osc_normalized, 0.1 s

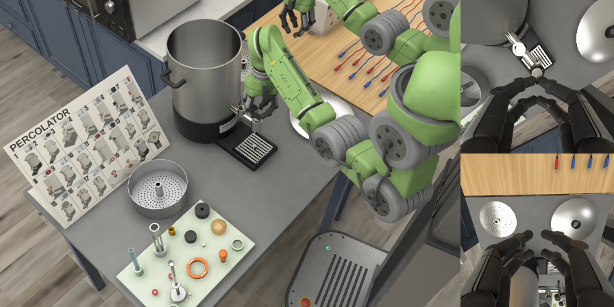R 494 -370 270, 0 0 -100, -97 26 0, 12, tips 19 -14 146, 18 14 147, -18 14 147, -18 -14 146. L 464 -36 228, 0 0 -100, -81 -58 0, 0, tips 19 7 146, 18 -9 146, -18 -5 145, -18 5 145. Base. Camera 137 813 1256, 26 -53 -81, -89 -45 1

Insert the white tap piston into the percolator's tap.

[0.000, 0.000, 0.000, 0.000, 0.000, 0.000, 0.81, 0.000, 0.000, 0.000, 0.000, 0.000, 0.000, 0.000, 0.000, 0.000, 0.000, 0.000, 0.000, -0.001, -0.002, -0.014, 0.000, 0.000, 0.000, 0.99, 0.000, 0.000, 0.000, 0.000, 0.000, 0.000, 0.000, 0.000, 0.000, 0.000, 0.000, 0.000, 0.000, 0.000, 0.000]
